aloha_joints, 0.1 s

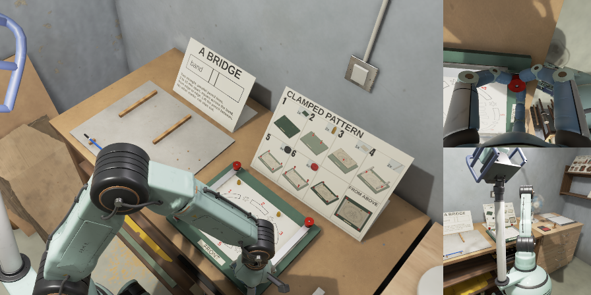R joints 40 15 113 10 43 156, 316 -276 41, -1 0 -100, -92 40 1, 20, tips 0 -18 130, 17 3 131, -11 14 131. Torso joints 149. Base. Camera -44 -522 1147, 44 45 -78, 72 -70 1
[0.697, 0.264, 1.978, 0.178, 0.758, 2.730, 0.14, 0.000, -0.018, 0.130, 0.017, 0.003, 0.131, -0.011, 0.014, 0.131, 0.149, 0.000, 0.000, 0.000]

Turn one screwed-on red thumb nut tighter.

[0.695, 0.261, 1.979, 0.178, 0.760, 2.950, 0.03, 0.000, -0.006, 0.122, -0.008, 0.006, 0.116, 0.002, -0.008, 0.115, 0.149, 0.000, 0.000, 0.000]
